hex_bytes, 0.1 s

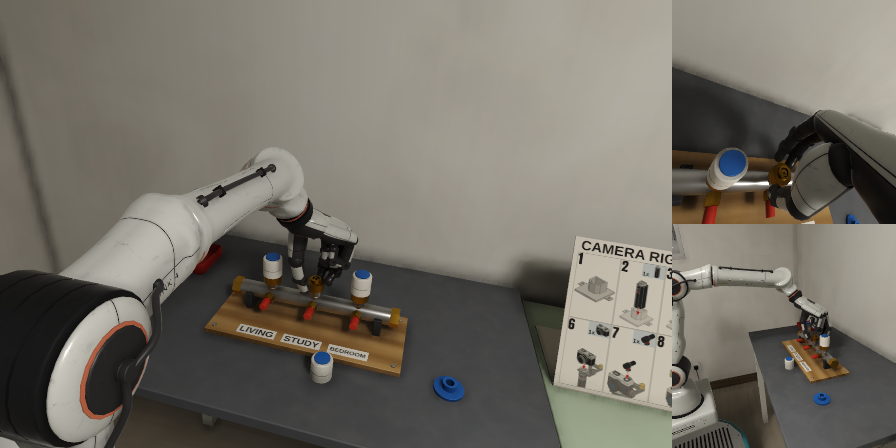R -6 492 732, 2 100 -1, 67 -1 74, 37, tips 20 37 176, 34 95 178, 8 94 178, -14 61 79, -31 60 72. Base. Camera 595, 3 44 90, 100 -8 0

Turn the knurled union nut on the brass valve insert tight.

7FE7FE7FB7FE7FF68DB68800800800800800800800800800800800800800800800800800800
